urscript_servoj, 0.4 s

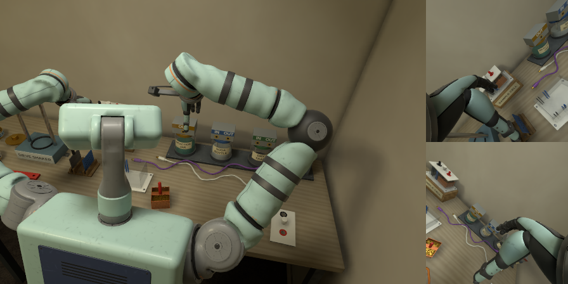R joints 147 65 -71 114 -117 123 -139, 396 -80 411, 0 0 -100, 100 0 0, 81, tips 13 -10 103, 20 89 104, 5 90 105. L joints 74 100 -27 124 121 -99 81, 473 306 276, -2 -2 -100, -100 -1 2, 81, tips 13 10 103, 20 -89 104, 5 -90 105. Torso joints 144. Base. Camera -234 -238 850, 77 11 -62, 20 -98 7
servoj([2.5597, 1.1389, -1.2329, 1.9977, -2.0460, 2.1446, -2.4316]) # right
rq_move(0) # right
set_thumb([0.013, -0.010, 0.103]) # right
set_index([0.020, 0.089, 0.104]) # right
set_middle([0.005, 0.090, 0.105]) # right
servoj([1.2857, 1.7436, -0.4678, 2.1581, 2.1080, -1.7326, 1.4186]) # left
rq_move(0) # left
set_thumb([0.013, 0.010, 0.103]) # left
set_index([0.020, -0.089, 0.104]) # left
set_middle([0.005, -0.090, 0.105]) # left
set_torso([0.144])
set_base([0.000, 0.000, 0.0000])

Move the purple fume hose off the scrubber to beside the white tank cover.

servoj([2.5566, 1.1400, -1.2319, 2.0008, -2.0458, 2.1431, -2.4290]) # right
servoj([1.6536, 1.5209, -0.9067, 2.1222, 2.0186, -1.7938, 1.6141]) # left
set_base([0.000, 0.000, 0.0005])
